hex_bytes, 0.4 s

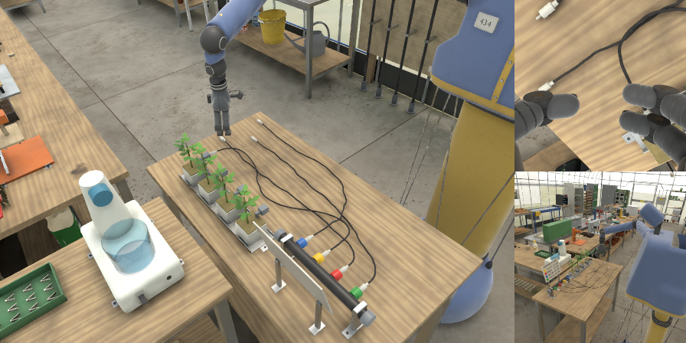R -192 860 1201, 0 100 -1, -1 -1 -100, 40, tips 0 -32 158, 15 31 160, -15 31 160. Base. Camera 1849, -5 67 74, 100 8 0

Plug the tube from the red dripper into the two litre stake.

79867C80B7F67FAB85BC3800800800800800800800800800800800800
